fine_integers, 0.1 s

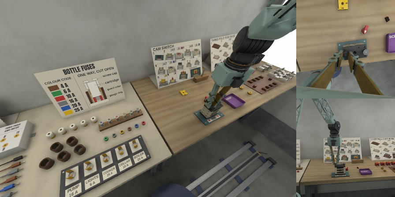R 570 36 130, 0 0 -100, 50 -87 0, 23. Base. Camera 55 238 602, 65 24 -72, 35 -94 0
56958,3599,12968,30336,8082,-21,2322,0,0,0

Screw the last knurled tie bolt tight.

56959,3596,12670,31303,2418,-27,1373,5,-2,-2
